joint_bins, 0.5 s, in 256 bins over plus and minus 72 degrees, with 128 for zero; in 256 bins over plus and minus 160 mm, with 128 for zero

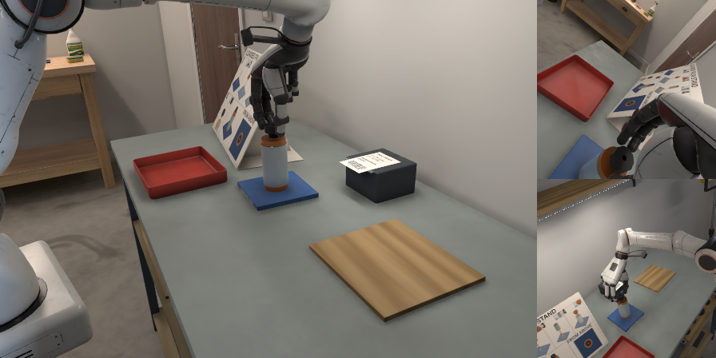R joints 15 27 73 7 99 -128, 662 -27 991, 1 -1 -100, 25 97 0, 45, tips 21 33 177, 34 100 178, 9 100 178, -14 57 94, -30 55 85. Torso joints 396. Base. Camera 88 -764 1271, 55 73 -41, 78 -62 -6

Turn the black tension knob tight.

124 151 93 90 183 67 57 128 134 128 128 122 128 128 121 128 128 128 128 128 128 128 128 128 128 128
